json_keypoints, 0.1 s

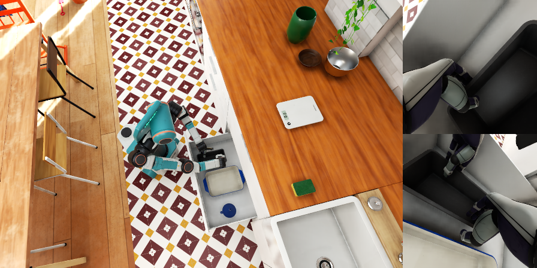R 526 188 77, 19 -16 -97, -58 78 -25, 36, tips 15 22 122, 20 73 123, 4 73 123, -13 73 120, -27 77 107. L 369 199 44, 27 -39 -88, 49 -73 48, 35, tips 15 -22 122, 21 -73 123, 4 -73 123, -12 -74 120, -28 -79 107. Camera 762 -306 2014, -24 31 -92, 85 52 -5
{"right": {"points": [503.0, 207.6, 193.1, 542.5, 166.3, 84.0, 510.1, 209.6, 70.2], "thumb": [14.7, 22.3, 121.8], "index": [20.5, 72.8, 123.3], "middle": [3.7, 73.3, 122.7], "ring": [-12.7, 73.4, 119.6], "little": [-27.3, 77.4, 107.2]}, "left": {"points": [336.8, 246.1, 149.7, 383.1, 178.8, 57.5, 355.9, 219.3, 31.0], "thumb": [15.1, -22.4, 121.7], "index": [21.1, -72.8, 122.9], "middle": [4.0, -72.7, 123.2], "ring": [-12.4, -73.8, 119.6], "little": [-27.6, -78.6, 107.0]}}

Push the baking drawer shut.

{"right": {"points": [505.4, 205.5, 193.6, 545.0, 164.1, 84.5, 512.5, 207.6, 70.5], "thumb": [14.6, 22.5, 121.8], "index": [20.5, 73.4, 122.8], "middle": [3.7, 73.4, 122.7], "ring": [-12.7, 73.6, 119.6], "little": [-27.4, 75.9, 107.1]}, "left": {"points": [338.7, 244.8, 149.2, 385.1, 177.4, 57.1, 357.8, 218.3, 30.4], "thumb": [15.2, -21.4, 122.6], "index": [21.1, -72.9, 123.4], "middle": [4.1, -72.8, 123.1], "ring": [-12.4, -73.9, 119.6], "little": [-27.6, -75.6, 107.1]}}
